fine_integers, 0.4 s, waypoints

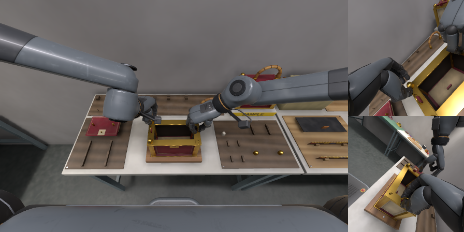R 394 -88 926, 1 1 -100, 0 100 1, 0, tips 16 37 123, 24 54 125, 6 52 123, -14 42 57. L 436 91 942, -1 -1 -100, -98 20 1, 21, tips 16 -29 123, 25 -67 125, 6 -66 125, -13 -42 58. Base. Head 0 55. Camera 121 1 1405, 57 0 -82, 0 -100 0
39364,-8796,92566,46,31348,82,0,1634,3697,12321,2414,5449,12502,560,5221,12325,-1350,4230,5682,43573,9100,94161,19853,-24197,-20,2142,1650,-2857,12320,2530,-6676,12497,560,-6620,12489,-1344,-4194,5826,0,0,0,-8,9605

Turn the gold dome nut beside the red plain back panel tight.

39282,-8935,92192,-5,31377,28,21,2377,7442,10316,2217,2780,11016,560,3504,11217,-1327,4152,5726,43599,8886,93973,27858,-14382,24,2498,1658,-2718,12317,2504,-6799,12498,560,-6799,12452,-1334,-4061,6601,2,-1,-3,12,9598
